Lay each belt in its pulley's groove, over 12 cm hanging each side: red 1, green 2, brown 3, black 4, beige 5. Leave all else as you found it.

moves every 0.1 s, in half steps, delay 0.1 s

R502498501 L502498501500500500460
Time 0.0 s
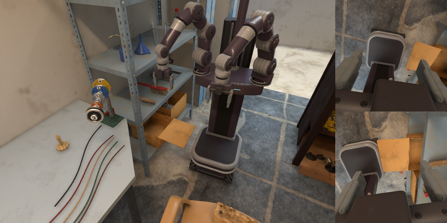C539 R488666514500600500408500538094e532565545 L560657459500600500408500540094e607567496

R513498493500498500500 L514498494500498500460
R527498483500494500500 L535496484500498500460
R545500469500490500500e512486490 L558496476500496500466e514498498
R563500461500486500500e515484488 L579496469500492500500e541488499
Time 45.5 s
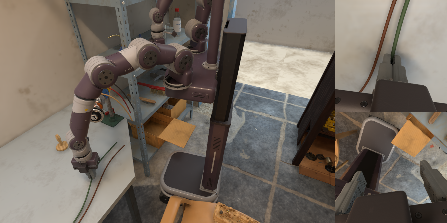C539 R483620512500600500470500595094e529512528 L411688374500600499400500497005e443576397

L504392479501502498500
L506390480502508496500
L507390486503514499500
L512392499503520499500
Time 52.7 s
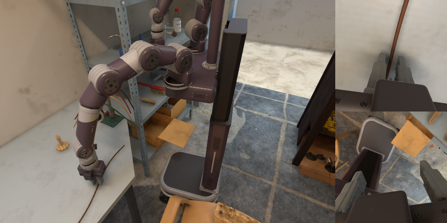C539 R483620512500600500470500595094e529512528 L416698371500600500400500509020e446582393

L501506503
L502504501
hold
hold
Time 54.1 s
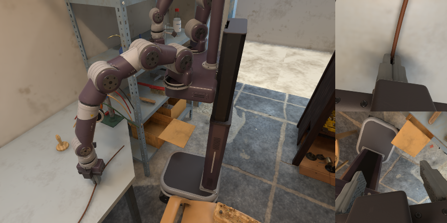C539 R483620512500600500470500595094e529512528 L416693371499600500400500509005e446579394

L501394489
L500388487501502498500
L501386489503506499500
L501388494503512499500
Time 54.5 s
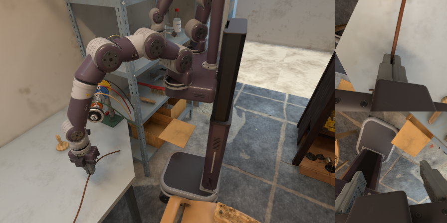C539 R483620512500600500470500595094e529512528 L416670368499600500400499510005e450561395

L501388507501518498500
L503388520501526498500
L506392532501532498500
L505398543501534498500
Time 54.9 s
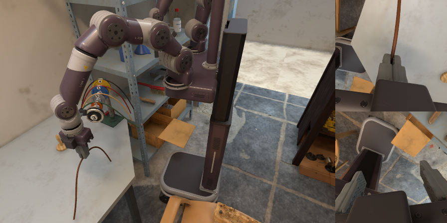C539 R483620512500600500470500595094e529512528 L417646371499600500403499526005e456543400

L505404550501538498500
L506408553501538498500
L508412554501538498500
L507416556501538498500
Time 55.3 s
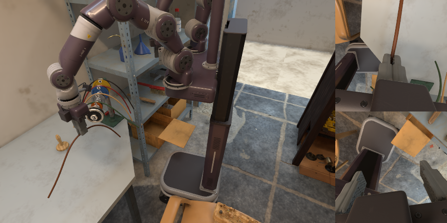C539 R483620512500600500470500595094e529512528 L418626381499600499414499551005e463529410

L505426555501538498500
L505438555501540498500
L504452552500540500500
L504466549502538501500
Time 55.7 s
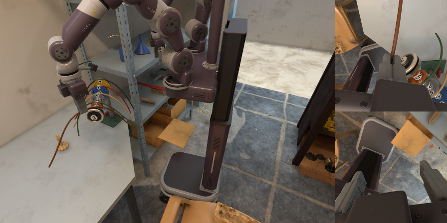C539 R483620512500600500470500595094e529512528 L419611393499600499433500574005e470519420

L503480547503538499500
L501490546501538498500
L500502543500538500500
L499512540500538500500
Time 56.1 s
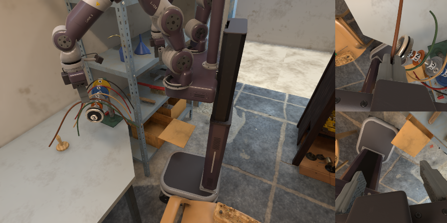C539 R483620512500600500470500595094e529512528 L419608403500600500457500590005e473516426

L500522538500534500500
L500532534500530500500
L500542525502524501500
L502546517502516501500
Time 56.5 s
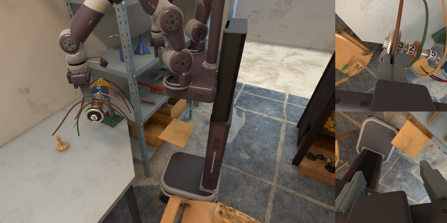C539 R483620513500600500470500595094e529512528 L419614410500600500481500598005e472517428

L503538508500508500500
L503524504
L502510501
L502502501
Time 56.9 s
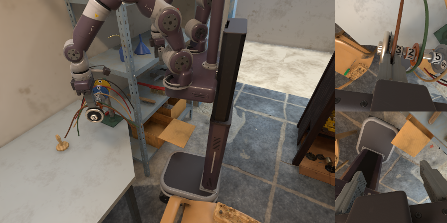C539 R483620512500600500470500595094e529512528 L419622412500600500487500599005e468520428

hold
hold
hold
hold
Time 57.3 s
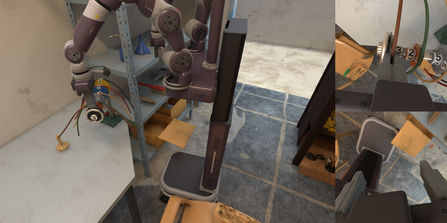C539 R483620512500600500470500595094e529512528 L419622412500600500486500599005e468520428

L502498501500500500515
hold
hold
L504486502
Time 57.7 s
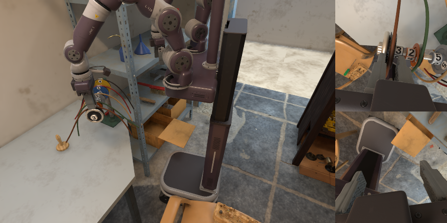C539 R483620512500600500470500595094e529512528 L419622412500600500486500599020e468520428

L504468502
L510450503499500502500
L518434505500500504540
L530424507499500506540
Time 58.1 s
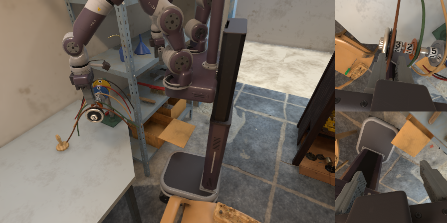C539 R483620512500600500470500595094e529512528 L420614412499600500487500599020e472517429

L543422509497500510540
L547430509497500510540
L546440511495500509532
L540452510496500507500
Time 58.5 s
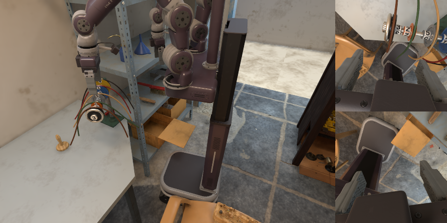C539 R484620513500600500470500595094e529512528 L429599414491600498486501599093e489510434

L534462509499500506500
L522476505500500504500
L511490501
Re500502500 Le498492499
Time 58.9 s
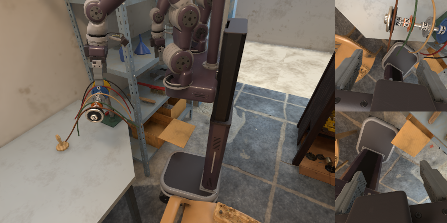C539 R484620513500600500470500595094e529512528 L435592415486599496486502599093e501507438

hold
hold
hold
hold
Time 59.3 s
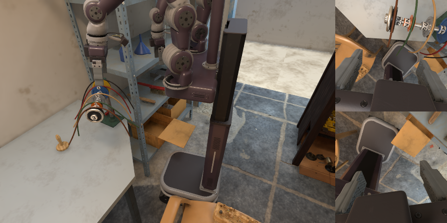C539 R483620512500600500470500595094e529512528 L435592415486599496486502599093e501506438

hold
hold
hold
hold
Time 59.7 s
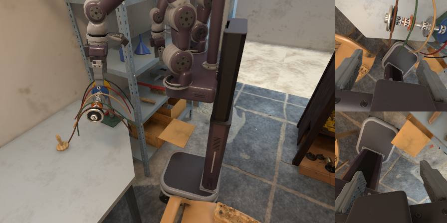C539 R484620512500600500470500595094e529512528 L435592415486599496486502599093e501506438

hold
hold
hold
hold
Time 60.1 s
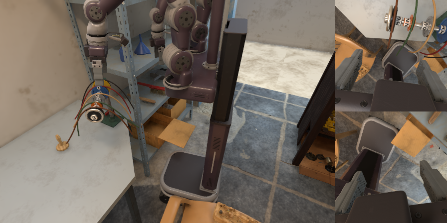C539 R483620512500600500470500595094e529512528 L435592415486599496486502599093e501506438

hold
hold
hold
hold
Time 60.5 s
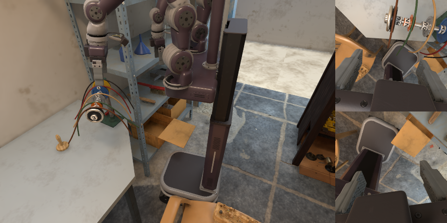C539 R483620512500600500470500595094e529512528 L435592415486599496486502599093e501506438

hold
hold
hold
hold
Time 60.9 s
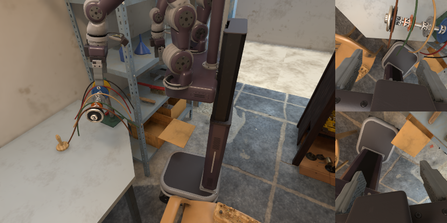C539 R483620512500600500470500595094e529512528 L435592415486599496486502599093e501506438

hold
hold
hold
hold
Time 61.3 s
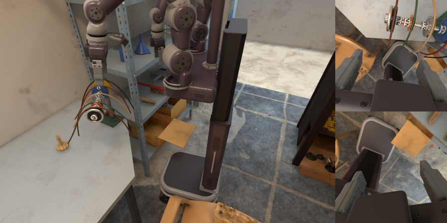C539 R483620512500600500470500595094e529512528 L435592415486599496486502599093e501506438

done
